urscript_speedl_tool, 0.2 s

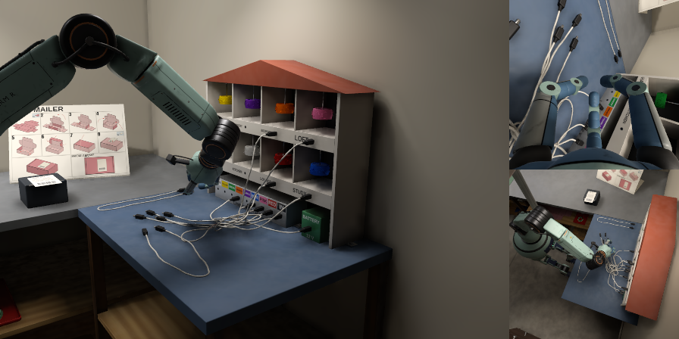R -162 342 1193, -35 63 69, 47 -53 71, 22, tips 0 -19 147, 17 10 147, -16 9 147. Base. Camera 454, 0 24 97, 100 -1 0

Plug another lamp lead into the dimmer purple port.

speedl(in_tool([-0.003, -0.096, 0.160, 0.98, 0.57, -0.32]), a=5)
rq_move(215)
set_thumb([0.000, 0.000, 0.000])
set_index([0.000, 0.000, 0.000])
set_middle([0.000, 0.000, 0.000])
set_base([0.000, 0.000, 0.00])
